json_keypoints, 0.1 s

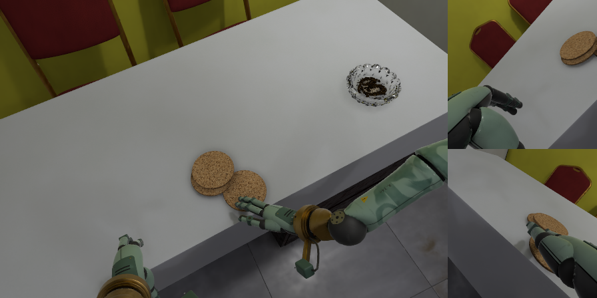R 366 -26 776, -8 32 -95, 97 23 0, 25, tips 47 87 62, 22 120 81, 4 128 86. L 388 197 887, 0 0 -100, -100 0 0, 81, tips 13 10 103, 18 -89 104, 3 -90 105. Camera 245 88 1420, 47 -18 -87, -46 -89 -6
{"right": {"points": [375.1, -63.9, 889.3, 344.3, -31.1, 775.8, 387.8, -20.9, 775.8], "thumb": [46.9, 87.2, 61.9], "index": [22.4, 120.4, 81.2], "middle": [3.9, 128.4, 85.9]}, "left": {"points": [388.2, 196.6, 1006.6, 337.7, 196.7, 886.6, 438.3, 196.6, 886.5], "thumb": [12.7, 10.3, 103.3], "index": [17.8, -89.0, 104.3], "middle": [3.5, -89.5, 105.3]}}

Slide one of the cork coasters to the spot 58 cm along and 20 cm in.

{"right": {"points": [375.2, -63.3, 869.3, 344.5, -30.5, 755.8, 387.9, -20.3, 755.7], "thumb": [47.0, 87.2, 62.0], "index": [22.1, 120.3, 81.1], "middle": [3.9, 128.1, 86.0]}, "left": {"points": [388.6, 196.5, 1006.4, 337.9, 196.7, 886.5, 438.5, 196.6, 886.2]}}
